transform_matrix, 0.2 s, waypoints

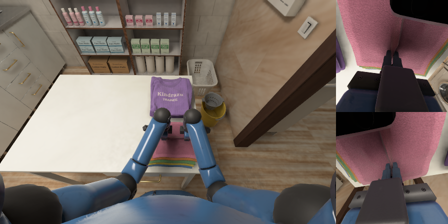R 444 -109 834, 0 0 -100, 100 -4 0, 8. L 449 23 833, 0 0 -100, -100 4 0, 9. Base. Head 0 55. Camera 102 0 1582, 57 0 -82, 0 -100 0
right matrix: 0.041 0.999 0.003 0.444 0.999 -0.041 -0.001 -0.109 -0.001 0.003 -1.000 0.834; gripper: 0.008
left matrix: -0.043 -0.999 0.002 0.449 -0.999 0.043 -0.004 0.023 0.004 -0.002 -1.000 0.833; gripper: 0.009
base: 0.000 0.000 0.000
head: -0.002 0.960

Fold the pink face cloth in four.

right matrix: 0.041 0.999 0.020 0.444 0.999 -0.041 -0.001 -0.109 0.000 0.020 -1.000 0.837; gripper: 0.005
left matrix: -0.043 -0.999 0.024 0.449 -0.999 0.043 -0.004 0.023 0.003 -0.024 -1.000 0.837; gripper: 0.005
